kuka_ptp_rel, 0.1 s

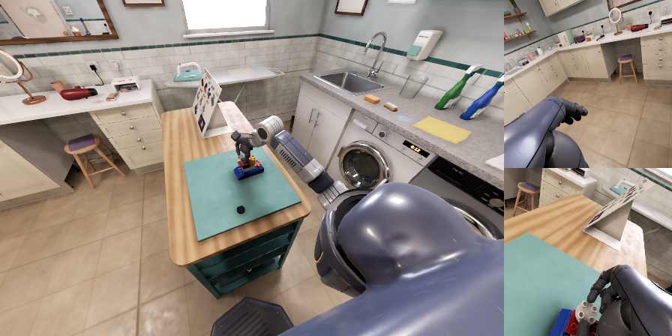R joints 57 54 -59 89 47 -74 25, 581 -301 103, 5 23 -97, 99 -15 2, 16, tips 17 23 108, 18 64 109, 7 45 63, -10 43 56, -22 41 51. L joints -37 -58 133 139 96 -90 27, 233 389 246, 35 -17 -92, -79 -58 -19, 96, tips 15 12 123, 21 -106 124, 4 -106 125, -13 -107 122, -28 -104 102. Torso joints 588. Base. Head -33 45. Camera 99 -45 591, 59 -38 -71, -55 -84 0

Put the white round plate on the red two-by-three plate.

R: PTP_REL {A1 0.52, A2 -0.57, A3 -0.16, A4 0.30, A5 -0.17, A6 0.14, A7 -0.37}
R: GRIP(1.6)
R: SET_thumb({thumb_x 0.0, thumb_y -1.0, thumb_z 0.0})
R: SET_middle({middle_x 0.0, middle_y 0.0, middle_z -0.9})
